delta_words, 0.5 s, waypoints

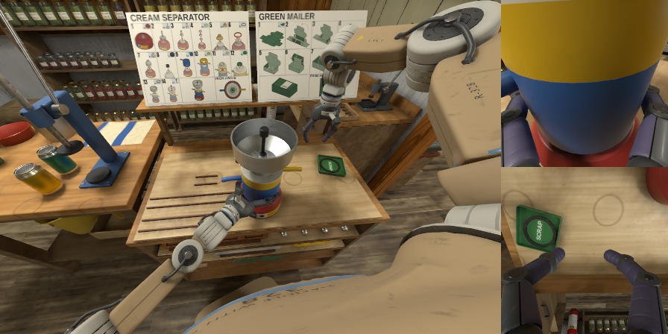R 254 401 519, 0 100 0, -100 0 -4, 50, tips 0 -33 146, 0 33 147. L 32 483 358, 58 16 80, 81 -1 -59, 126, tips 0 73 146, 0 -72 146. Base. Head -24 47. Camera 605, 0 73 68, 100 0 0

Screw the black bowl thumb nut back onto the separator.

R right 0 open 1i500501500 L down 5 tipaway 0 close 13t500477505i500536506 B500500500
